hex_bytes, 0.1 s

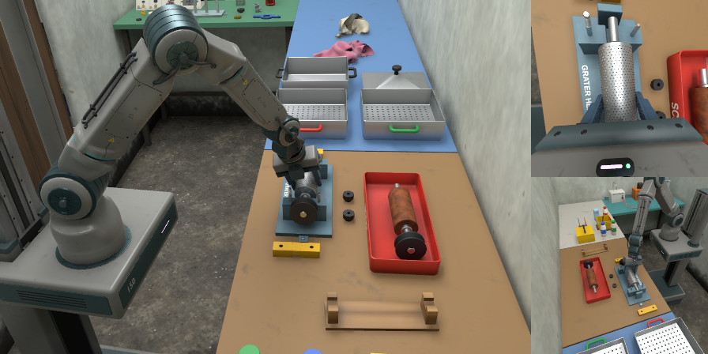R 69 732 1065, 28 91 31, 96 -25 -13, 55. Camera 1647, -3 55 83, 100 5 0

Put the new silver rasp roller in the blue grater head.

7FF801800800800801971
